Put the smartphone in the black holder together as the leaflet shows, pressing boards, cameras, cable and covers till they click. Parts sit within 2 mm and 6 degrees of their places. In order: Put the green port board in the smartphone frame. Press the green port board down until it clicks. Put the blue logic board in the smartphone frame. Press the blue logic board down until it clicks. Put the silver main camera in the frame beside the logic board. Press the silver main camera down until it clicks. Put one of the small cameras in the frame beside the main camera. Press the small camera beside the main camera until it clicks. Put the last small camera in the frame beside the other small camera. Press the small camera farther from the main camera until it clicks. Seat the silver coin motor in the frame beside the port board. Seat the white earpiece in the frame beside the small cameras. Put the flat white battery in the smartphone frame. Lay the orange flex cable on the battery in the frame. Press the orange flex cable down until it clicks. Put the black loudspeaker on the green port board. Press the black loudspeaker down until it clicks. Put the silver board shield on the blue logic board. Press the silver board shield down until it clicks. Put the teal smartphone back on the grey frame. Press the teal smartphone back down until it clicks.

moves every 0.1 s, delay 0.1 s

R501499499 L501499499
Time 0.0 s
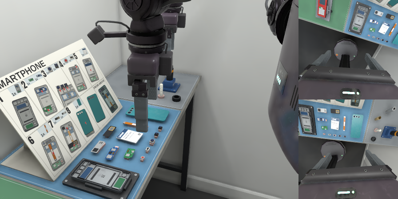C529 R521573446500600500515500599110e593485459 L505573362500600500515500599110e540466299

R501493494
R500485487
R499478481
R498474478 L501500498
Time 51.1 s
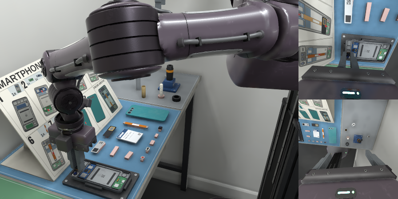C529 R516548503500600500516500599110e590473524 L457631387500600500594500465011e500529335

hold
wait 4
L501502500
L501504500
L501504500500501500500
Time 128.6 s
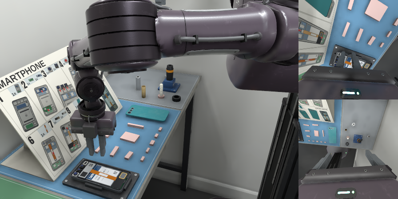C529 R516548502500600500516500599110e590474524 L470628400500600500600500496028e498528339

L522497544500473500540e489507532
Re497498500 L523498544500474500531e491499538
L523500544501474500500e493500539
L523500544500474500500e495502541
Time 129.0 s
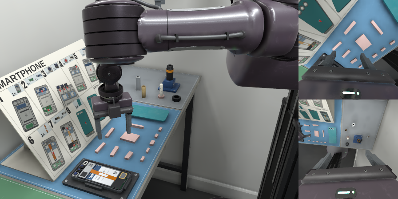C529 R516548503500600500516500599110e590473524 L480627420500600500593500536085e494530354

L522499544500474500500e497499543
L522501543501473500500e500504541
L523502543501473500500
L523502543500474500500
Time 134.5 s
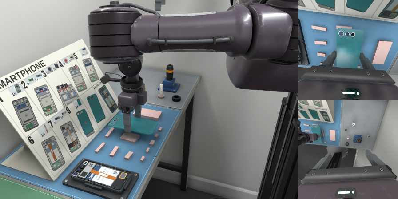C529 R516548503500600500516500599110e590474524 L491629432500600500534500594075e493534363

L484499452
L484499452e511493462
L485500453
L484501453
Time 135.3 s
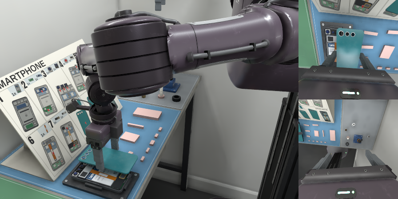C529 R516548503500600500516500599110e590474524 L476630391500600500536500593075e503532329

L496504484
L498503493
L500502497
hold
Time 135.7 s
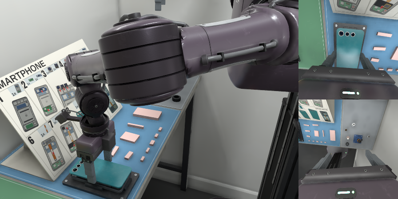C529 R516548502500600500516500599110e590474524 L473632383500600500535500593075e506531325

hold
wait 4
L501500501
hold
hold
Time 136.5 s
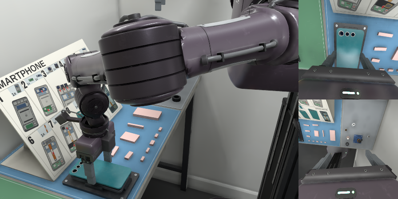C529 R516548502500600500516500599110e590474524 L473632383500600500536500593075e506532325

hold
L501499500
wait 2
L501502500
L501504500
L500504499
L500503499501500500506
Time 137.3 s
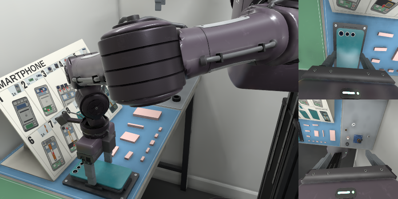C529 R516548502500600500516500599110e590474524 L473633384500600499536500593075e505532325

hold
L501500500
hold
hold
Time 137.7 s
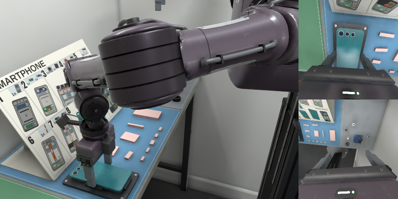C529 R516548502500600500516500599110e590474524 L473634383500600500536500593081e506533325

hold
L501496500
L501494500500500500464
L501495500
hold
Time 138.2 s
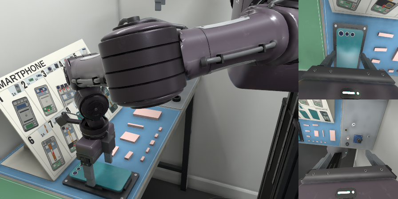C529 R516548502500600500516500599110e590474524 L473633383500600500536500593081e506532325

hold
hold
hold
hold
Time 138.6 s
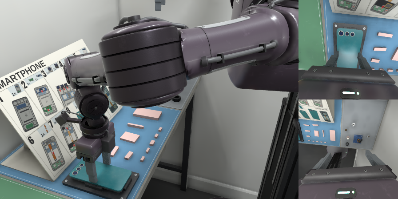C529 R516548502500600500516500599110e590474524 L473632384500600500536500593053e506532325

hold
hold
L501501499
L501502499
L501505500
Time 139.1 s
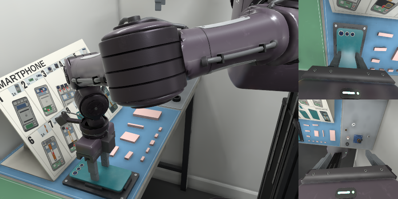C529 R516548503500600500516500599110e590474524 L473633383500600500536500593045e506532325

L501507500
L501509500
L501512500500500500500
hold
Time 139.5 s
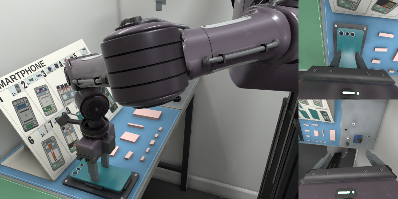C529 R516548503500600500516500599110e590474524 L473633383500600500536500593045e506533325

hold
hold
L501511499
L501510499
L501503499
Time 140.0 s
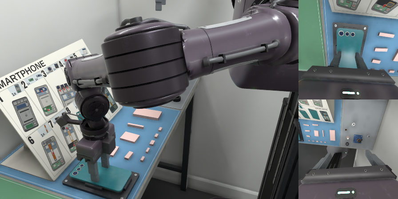C529 R516548503500600500516500599110e590473524 L473634383500600500536500593045e505533325

L502493499500500500540
L504480499500500500540e504490494
L509469498500500501540e506484493
L514466496500500501540e509482489
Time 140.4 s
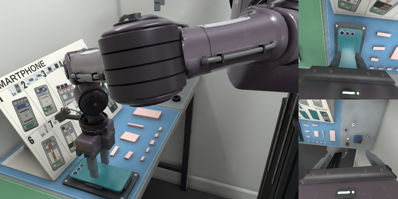C529 R515548503501600500516500599110e590474523 L474628383500600500536500593045e506531324

L516468494500500500540e510481489
L518472493500500499540e511479490
L519474493500500500540e512478492
L520473493500500500530e514483489
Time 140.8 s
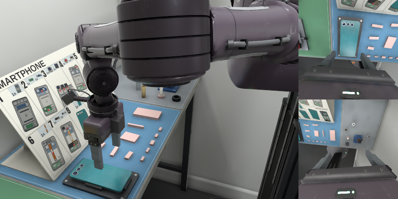C529 R516548502500600500516500599110e590474524 L481615380500600500535500593087e511523319

L521475492e515486489
L518481494e512487492
L513487496e508491495
L507493498
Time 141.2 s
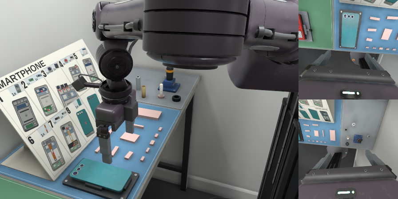C529 R516548502500600500516500599110e590474524 L489605377499600500536500593110e518516314

hold
hold
hold
hold
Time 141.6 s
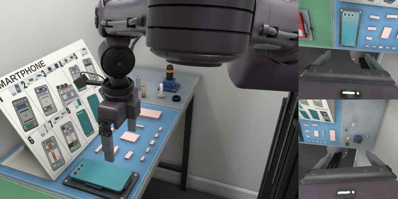C529 R516548502500600500516500599110e590473524 L490604377500600500536500593110e519515313

hold
hold
hold
hold
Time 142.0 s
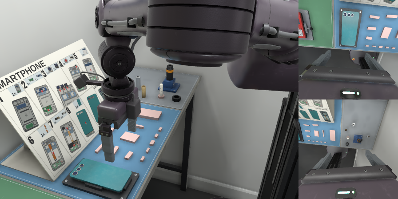C529 R516548502500600500516500599110e590473524 L490604377500600500536500593110e519515313

hold
hold
hold
hold
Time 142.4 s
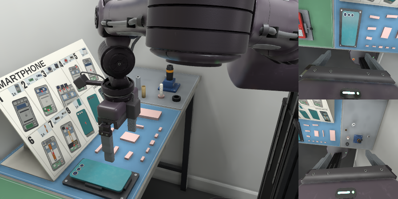C529 R516548502500600500516500599110e590474524 L490604377500600500536500593110e519515313

hold
hold
hold
hold
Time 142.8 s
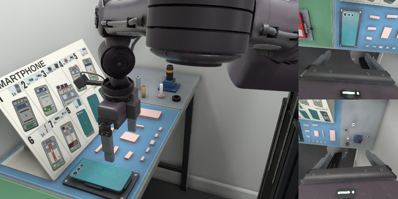C529 R516548502500600500516500599110e590474524 L490604377500600500536500593110e519515313

done
